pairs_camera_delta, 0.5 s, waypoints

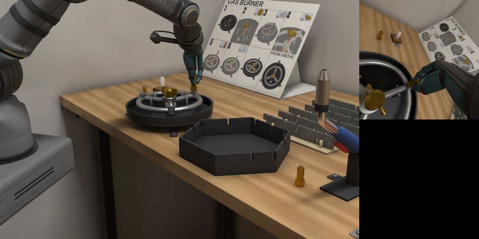R 37 -106 1249, 2 95 32, 37 -30 88, 3, tips 11 32 105, 19 49 105, 4 46 105. Base. Camera 1255, -2 -94 -33

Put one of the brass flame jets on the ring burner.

position x=-2 y=-1 z=+2 rotation rx=+1.9 ry=+58.0 rz=+20.1 grip=-3 thumb thumb_x=+7 thumb_y=+16 thumb_z=-6 index index_x=-2 index_y=-11 index_z=-5 middle middle_x=+0 middle_y=-5 middle_z=-2 | base forward=+0 left=+0 turn_left=+0.0
